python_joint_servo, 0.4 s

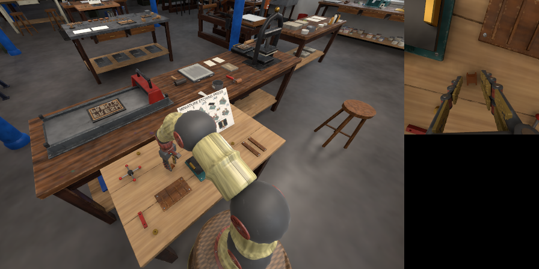R joints -7 10 59 71 0 40 -22, 590 75 37, 0 0 -100, -48 88 0, 44. Torso joints 276. Base. Head -29 48. Camera 47 155 906, 58 -32 -75, -48 -88 0
arm.servo_j([-0.130, 0.180, 1.026, 1.241, 0.008, 0.691, -0.380])
arm.gripper.move(0.044)
torso.move(0.276)
base.move(0.000, 0.000, 0.000)
head.move(-0.500, 0.842)

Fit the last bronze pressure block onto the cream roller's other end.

arm.servo_j([-0.130, 0.182, 1.025, 1.240, 0.004, 0.694, -0.375])
arm.gripper.move(0.000)
